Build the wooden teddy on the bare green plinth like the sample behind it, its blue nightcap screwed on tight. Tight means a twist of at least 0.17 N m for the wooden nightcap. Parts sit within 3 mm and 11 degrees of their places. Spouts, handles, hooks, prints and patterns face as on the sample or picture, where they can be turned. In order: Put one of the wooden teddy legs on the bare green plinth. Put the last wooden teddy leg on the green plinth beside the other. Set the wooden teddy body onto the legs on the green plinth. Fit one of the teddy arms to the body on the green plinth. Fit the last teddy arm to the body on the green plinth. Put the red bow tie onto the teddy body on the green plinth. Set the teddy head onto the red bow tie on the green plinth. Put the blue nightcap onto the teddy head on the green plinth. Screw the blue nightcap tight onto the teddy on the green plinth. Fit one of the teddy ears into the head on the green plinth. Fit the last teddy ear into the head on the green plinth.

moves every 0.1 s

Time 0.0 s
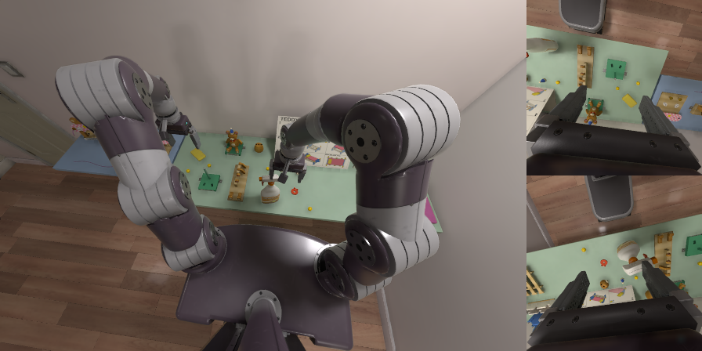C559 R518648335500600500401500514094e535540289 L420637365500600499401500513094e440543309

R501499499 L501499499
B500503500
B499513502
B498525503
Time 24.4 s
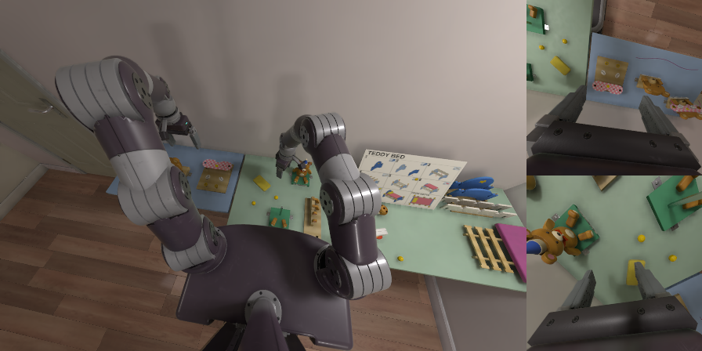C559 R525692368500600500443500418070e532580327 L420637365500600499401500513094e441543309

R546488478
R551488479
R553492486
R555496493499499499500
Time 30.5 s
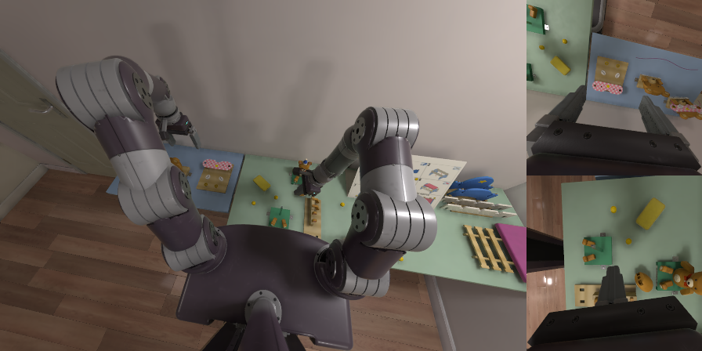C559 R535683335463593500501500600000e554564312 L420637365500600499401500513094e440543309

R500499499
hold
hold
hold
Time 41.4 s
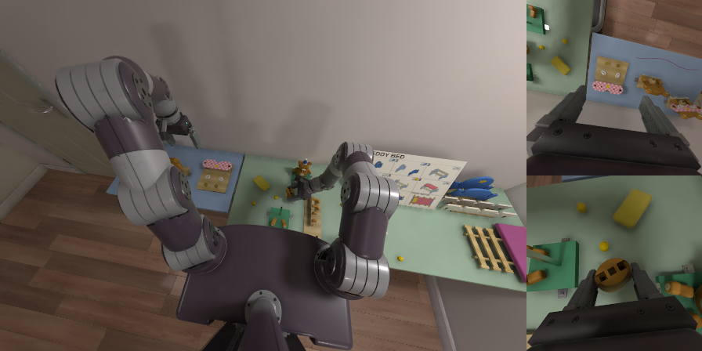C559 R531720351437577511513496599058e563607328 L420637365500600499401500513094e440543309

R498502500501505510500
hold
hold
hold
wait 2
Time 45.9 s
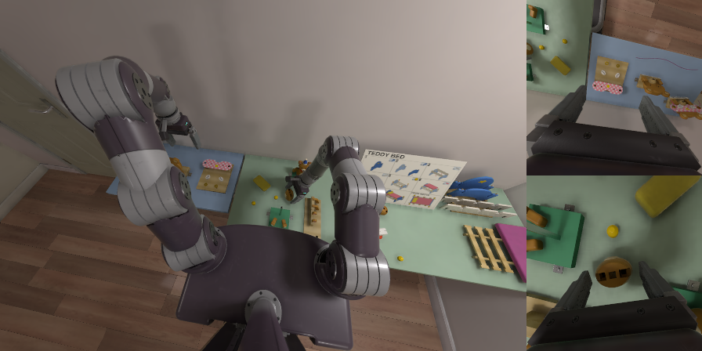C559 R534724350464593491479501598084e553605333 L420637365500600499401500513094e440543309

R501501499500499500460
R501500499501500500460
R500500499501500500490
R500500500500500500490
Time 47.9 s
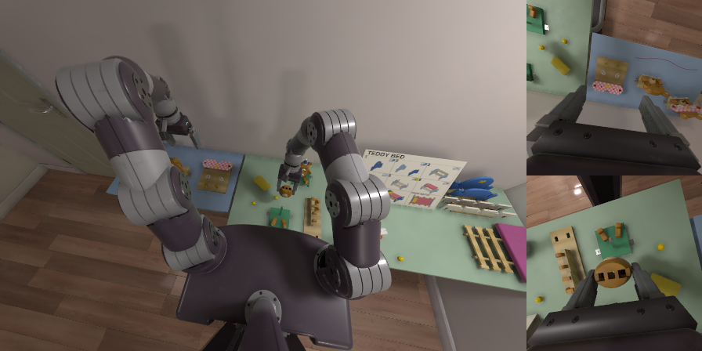C559 R523688339492593464403501523061e534575324 L420637365500600499401500513094e441543309

R496495494499493501500
hold
hold
R501499499500500500500
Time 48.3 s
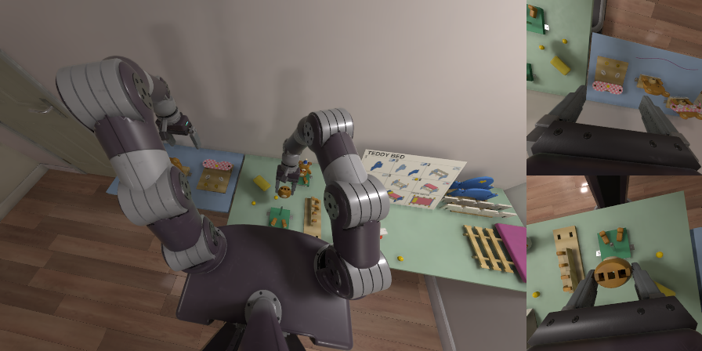C559 R522687338494593463401500517061e533574323 L420637365500600499401500513094e440543309

hold
hold
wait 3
R500499495
R499499491
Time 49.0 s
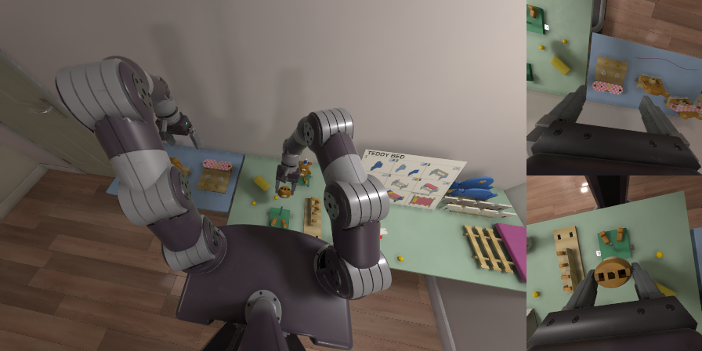C559 R522687337494593463401500517061e533574323 L420637365500600499401500513094e440543309

R498500484
R497501479
R496501476
R497500477
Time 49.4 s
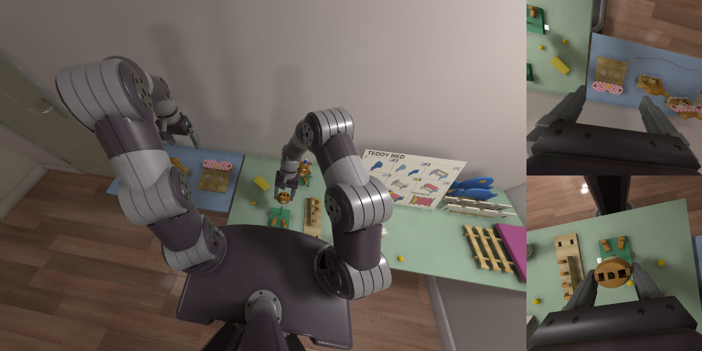C559 R520687330494593463401500517061e531572321 L420637365500600499401500513094e440543309

R498500481
R499500487
R500501494
R500502498
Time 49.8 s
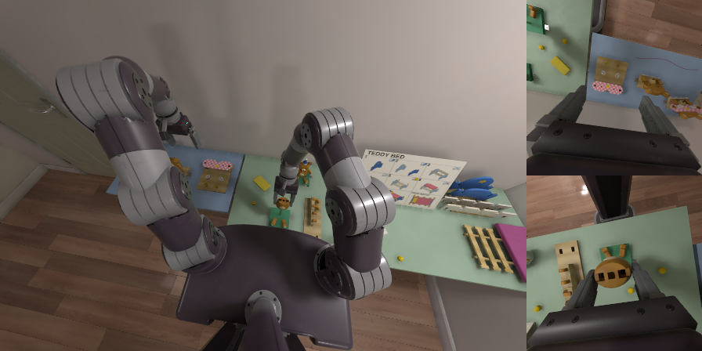C559 R519688325494593463401500517061e530571319 L420637365500600499401500513094e440543309

R501504499
R501506499
R501508499
R501510499
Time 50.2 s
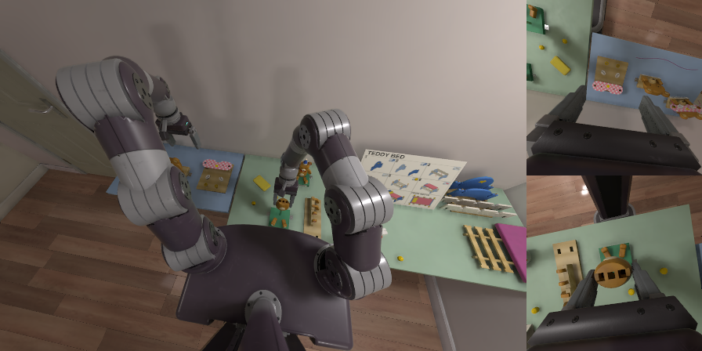C559 R519691325494592462401500517061e530573321 L420637365500600499401500513094e440543309

R501510499
R501509499
R500507499
R500504499
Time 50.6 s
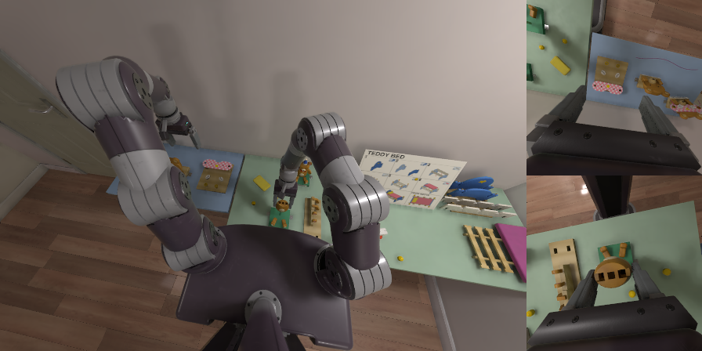C559 R519695324494592462401500517061e529577322 L420637365500600499401500513094e440543309

R501501499
hold
hold
hold
R500503499
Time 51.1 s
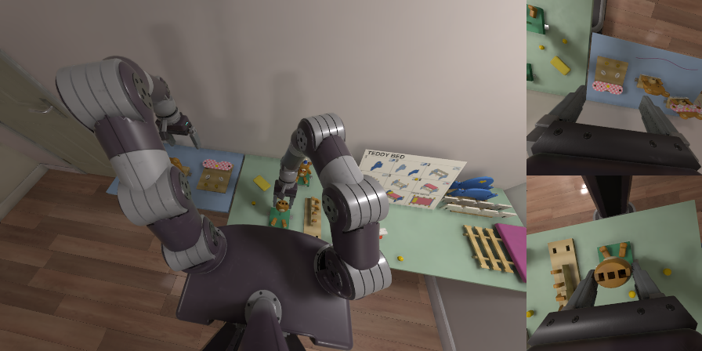C559 R519695324494593463401500517061e529577322 L420637365500600499401500513094e440543309

R500509499
R501517499
R501523499
R501528499
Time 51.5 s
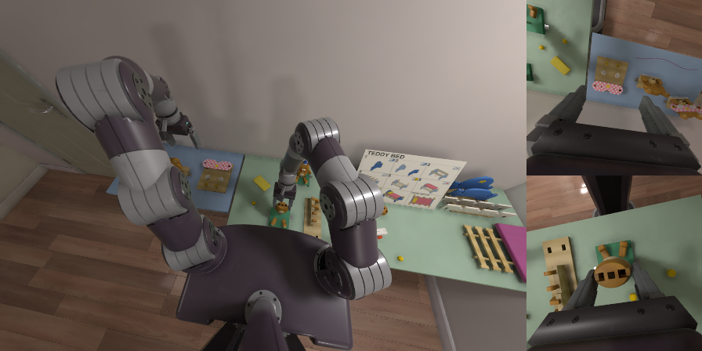C559 R519702324494592462401500517061e528583325 L420637365500600499401500513094e440543309

R501530499
R501530499
R501528499
R501523499501500500500
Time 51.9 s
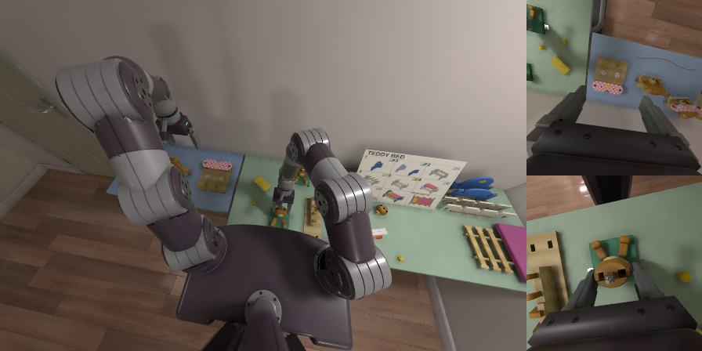C559 R519715324494592462401501517061e528595328 L420637365500600499401500513094e441543309

R501517499
R501511499
R501505499
R501503499
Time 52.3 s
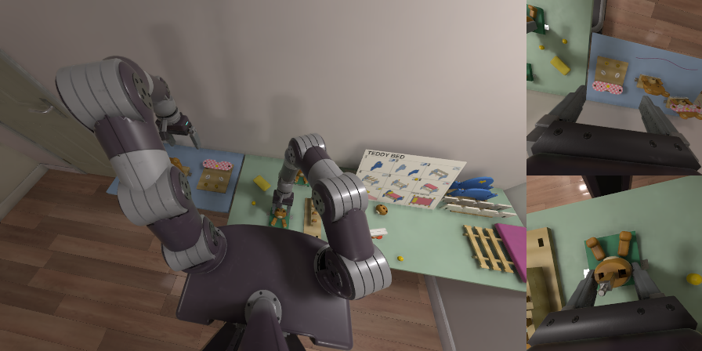C559 R519720325494592462401501517061e527599329 L420637365500600499401500513094e441543309

R501503499500500500516
hold
hold
R500499500501500500500
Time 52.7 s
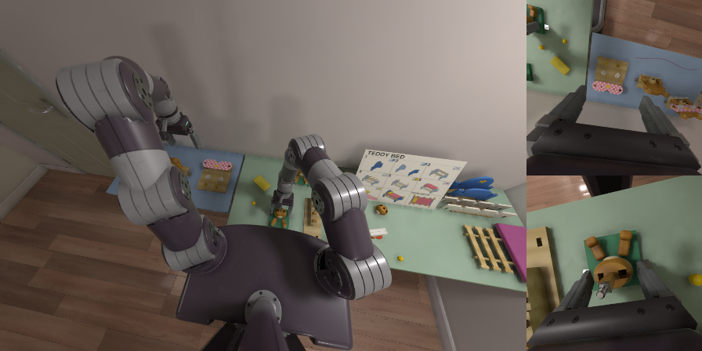C559 R519721324494592462401501517077e527600329 L420637365500600499401500513094e440543309

R500497500
R501493501
R502487504
R503478509
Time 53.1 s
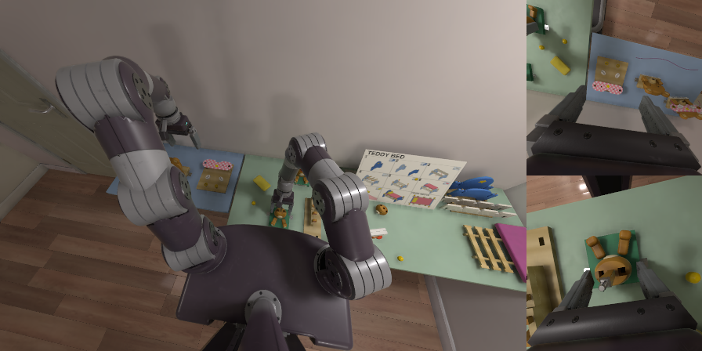C559 R520718325494593463401501517077e528598329 L420637365500600499401500513094e441543309

R503470512500501500500
R504468516501505500500
R505472518503511499460
R507482521505520498460
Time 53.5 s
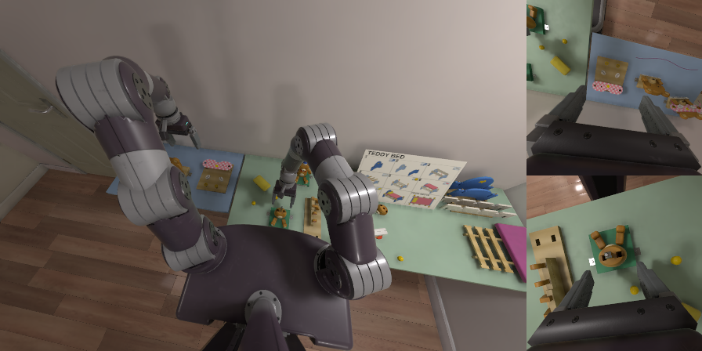C559 R521707332492593465403501524068e531588328 L420637365500600499401500513094e441543309

R509489523507527497460
R510494524508531496488
R511496524508533495500
R512497525508534494500
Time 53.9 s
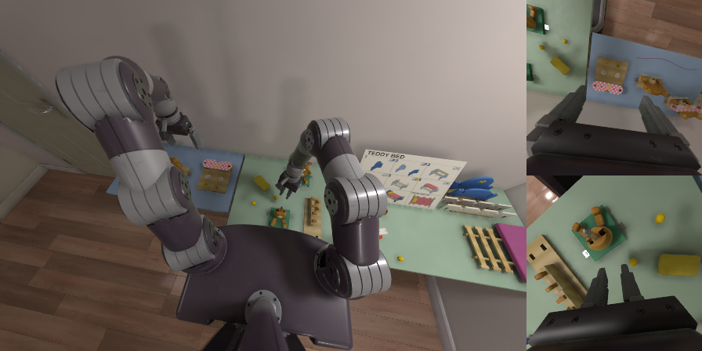C559 R525703342486597480422501563026e537583327 L420637365500600499401500513094e440543309

R512497525507534493500
R512496525506534493500
R513496524506534492500
R513497522504532491500
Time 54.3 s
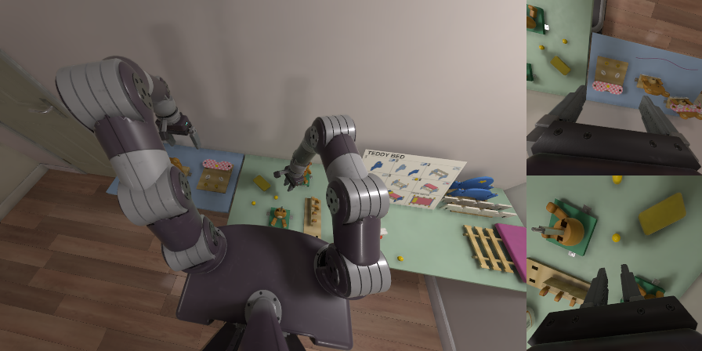C559 R530702353490599495461501592026e539581327 L420637365500600499401500513094e440543309

R512497519503530492500
R509498514502523494500
R506498509501515495500
R503500504
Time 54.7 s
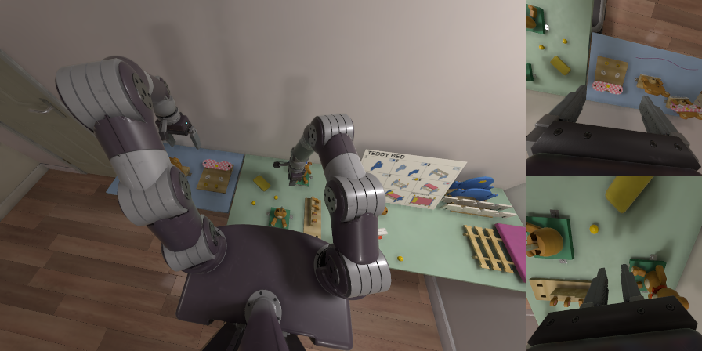C559 R533702360499600500494500600026e538582328 L420637365500600499401500513094e440543309

R501502500501502499500
R501503498
R501501499500500500500
hold
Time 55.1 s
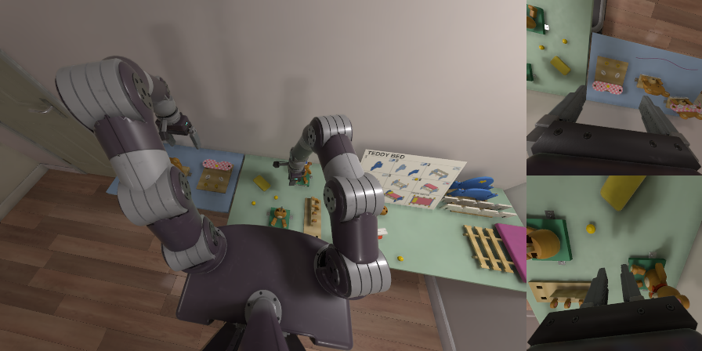C559 R534703360500600500496500600026e537583329 L420637365500600499401500513094e440543309

hold
B500499500
B496493500
B488483500
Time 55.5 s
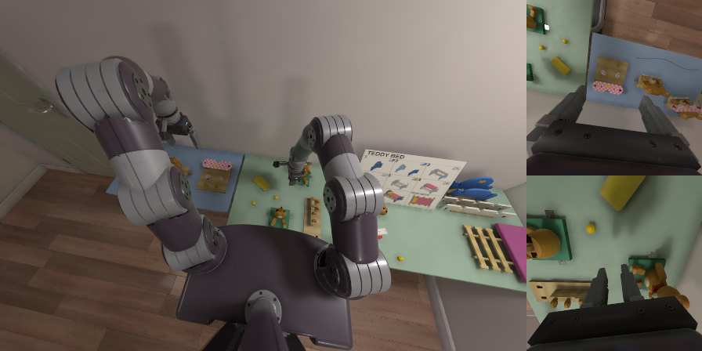C559 R534703360500600500496500600026e538583328 L421637365500600499401501513094e441543308

B480470499
B473459499
B469452499
B466449499
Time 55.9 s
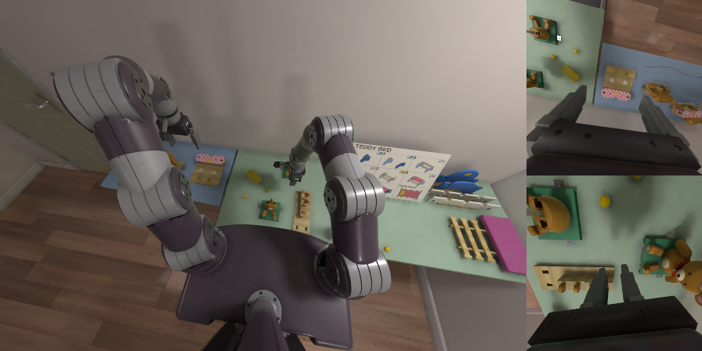C559 R534702360500600500496500600026e538582328 L421637364500600499401500513094e441543308

B467449499
B470454499
B476463499
B482474499
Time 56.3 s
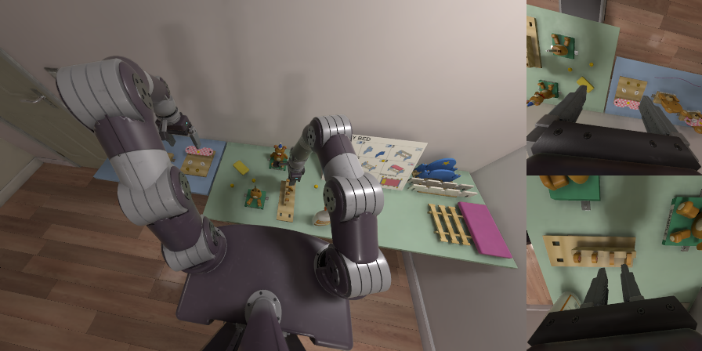C559 R533702361500600500496500600026e536583330 L420636366500600499401500513094e439543310

B491486499
hold
hold
hold
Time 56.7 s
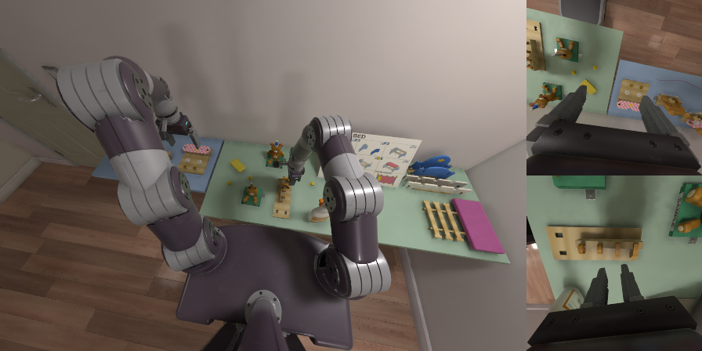C559 R533703361500600500496500600026e537583329 L420637365500600499401500513094e440543310

hold
hold
hold
hold
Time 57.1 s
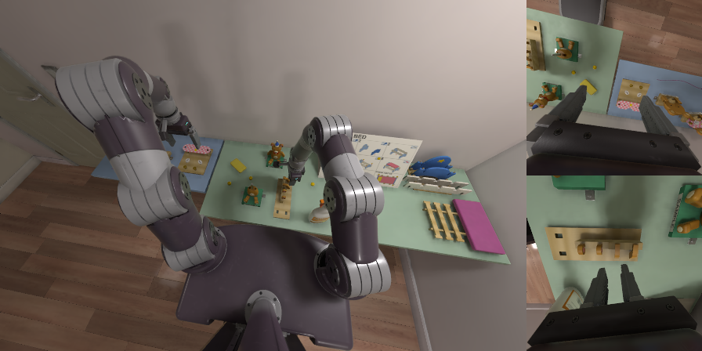C559 R534702360500600500496500600026e537583329 L420637365500600499401500513094e440543309

hold
hold
hold
R501503499500503500500
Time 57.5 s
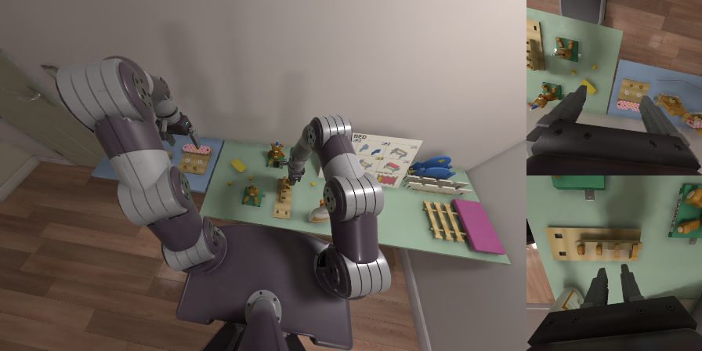C559 R534703360500600500496500600026e538583329 L420637365500600499401500513094e441543309

R502507500500506500500
R503510501500509500500
R503512501500511500500
R502512500500510500500
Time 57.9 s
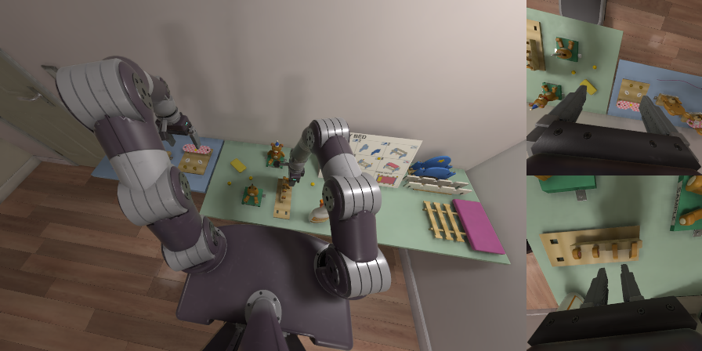C559 R534707361500600499508501600026e538587330 L420637365500600499401500513094e440543309

R502509501501508500500
R501506500
R501504499
R501502499
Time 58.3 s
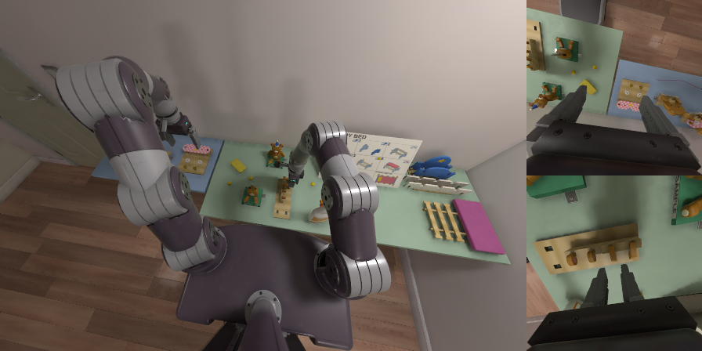C559 R535710361500600500515500599026e538590331 L420637365500600499401500513094e440543309

hold
hold
hold
R498503500500501500500
R497508500
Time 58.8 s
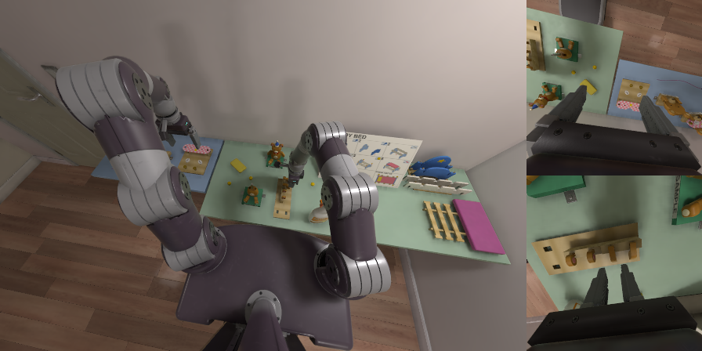C559 R534711362500600500515500599026e538591331 L420637365500600499401500513094e440543309

R497514500500501501500
R497517501
R498515500
R500509499
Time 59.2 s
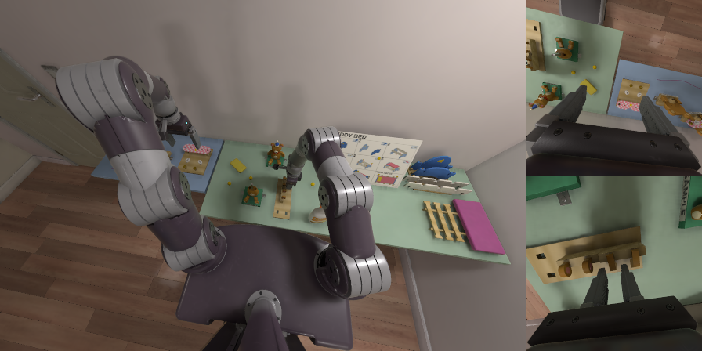C559 R533718362500600500516500599026e537597333 L420637365500600499401500513094e440543309

R501504499
R501501499
hold
R500499499500500500474
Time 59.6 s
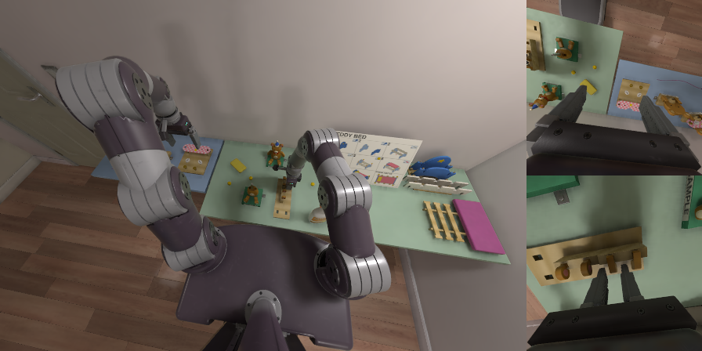C559 R533719362500600500516500599026e537598333 L420637365500600499401500513094e440543309

hold
hold
hold
hold
R501495499
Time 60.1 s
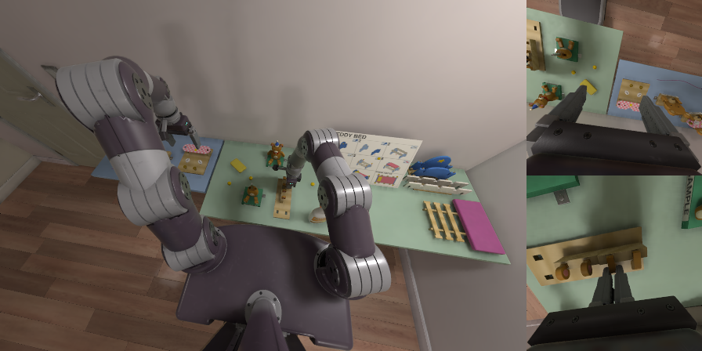C559 R533719362500600500516500599009e537598333 L420637365500600499401500513094e440543309

R500490499
R498483498
R493477496
R483474493
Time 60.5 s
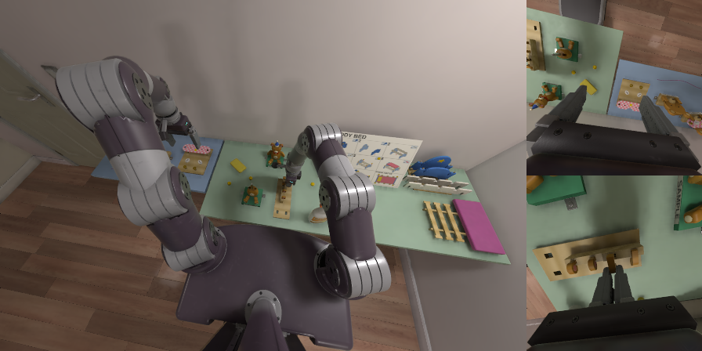C559 R531711361500600500516500599009e536592331 L420637365500600499401500513094e440543309

R473477489
R462485485
R456493483
R454497483
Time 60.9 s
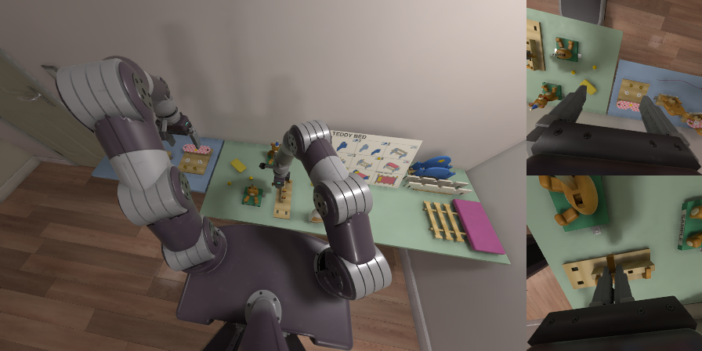C559 R515706356500600500516500599009e526586327 L420637365500600499401500513094e441543309

R458499484
R467500487
R479500491
R491499496
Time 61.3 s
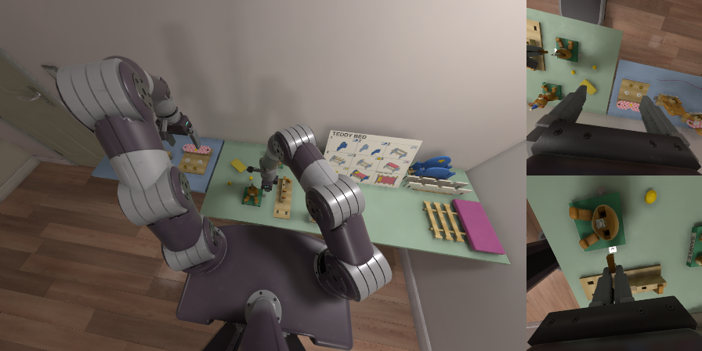C559 R503706351500600500516500599009e516586323 L420637365500600499401500513094e441543309

R498499498
hold
hold
hold
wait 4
